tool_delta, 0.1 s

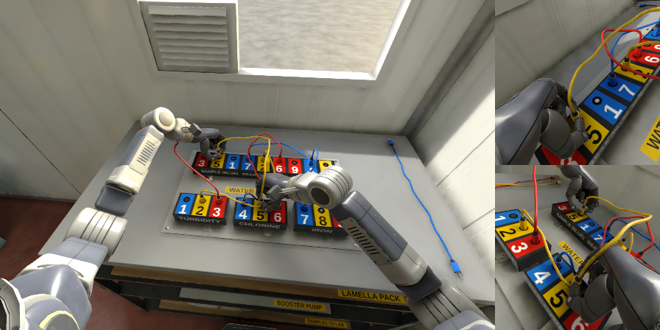R 39 534 347, -33 94 -9, -38 -5 92, 2, tips 20 34 107, 18 57 109, 6 45 63, -10 43 56, -22 42 50. L -96 536 539, 33 93 -16, -55 5 -83, 2, tips 19 -35 106, 18 -58 109, 6 -45 63, -10 -43 56, -22 -42 50. Base. Camera 1386, 0 73 68, 100 0 0

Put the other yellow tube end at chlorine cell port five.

R499500504500500500499t502528479i507472477m500500500r500500500l501500500 L499501506499500500498t502473480i507529476m500500500r500500500l500500500 B500500500
